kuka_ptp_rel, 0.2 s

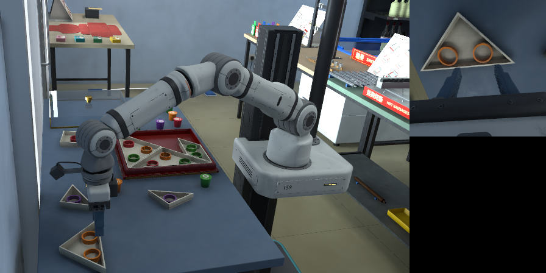R joints 64 58 54 0 69 23, 368 -644 840, -1 1 -100, -100 -4 0, 56. Torso joints 415. Base. Camera 1274 -683 1478, -87 27 -40, 26 96 9

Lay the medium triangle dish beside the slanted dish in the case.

PTP_REL {A1 -0.71, A2 4.07, A3 -8.02, A4 -0.10, A5 3.91, A6 0.50}
